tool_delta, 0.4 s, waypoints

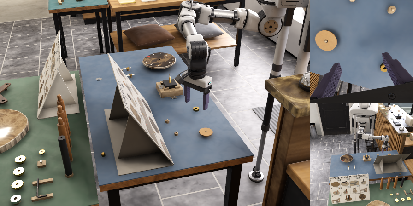R 140 739 1180, 1 100 1, -74 0 67, 76. Base. Camera 834, -2 53 85, 100 3 0

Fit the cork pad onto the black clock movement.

R541420516500501477500 B500500500
